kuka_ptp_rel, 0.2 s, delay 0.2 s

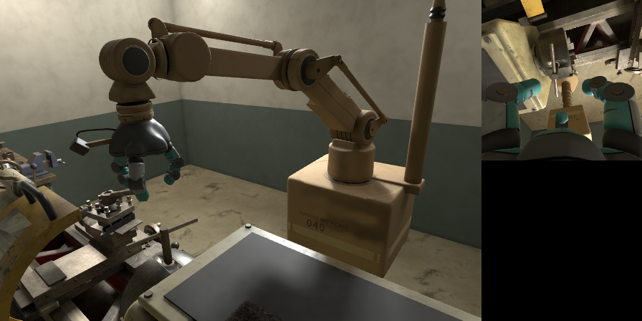R joints 8 56 82 0 90 126, 756 -106 1397, 0 0 -100, -70 -72 0, 66, tips 0 -43 117, 37 21 117, -38 22 117. Torso joints 367. Camera 1040 386 1623, -70 -63 -34, -65 76 -5

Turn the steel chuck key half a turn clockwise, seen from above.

END
